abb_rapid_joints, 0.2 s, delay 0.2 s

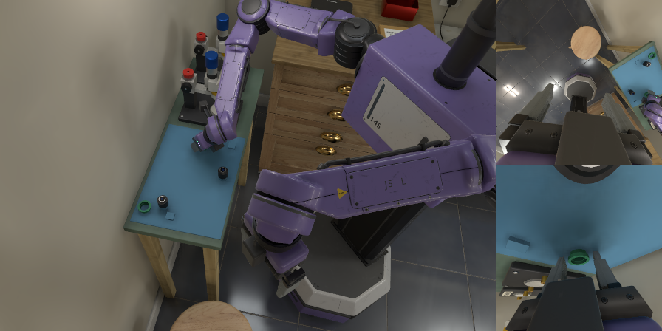R joints 76 69 72 111 -99 -102 -12, 428 -414 24, 6 -50 -86, 99 12 0, 52. L joints 144 -1 23 63 18 -101 52, 576 113 405, 0 0 -100, 0 -100 0, 94. Torso joints 787. Camera 749 259 1012, -34 -44 -83, -85 53 6
T_ROB_R: MoveAbsJ [76.4,69.2,71.6,111.4,-98.5,-101.6,-11.8], vmax, fine, tool0;
T_ROB_R: g_MoveTo 51.7;
T_ROB_L: MoveAbsJ [144.4,-1.0,23.4,62.9,18.5,-100.7,52.5], vmax, fine, tool0;
T_ROB_L: g_MoveTo 94.0;
Set_torso [786.8];

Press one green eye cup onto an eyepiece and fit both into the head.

T_ROB_R: MoveAbsJ [76.4,69.4,71.6,111.4,-98.7,-101.1,-12.1], vmax, fine, tool0;
T_ROB_R: g_MoveTo 26.6;
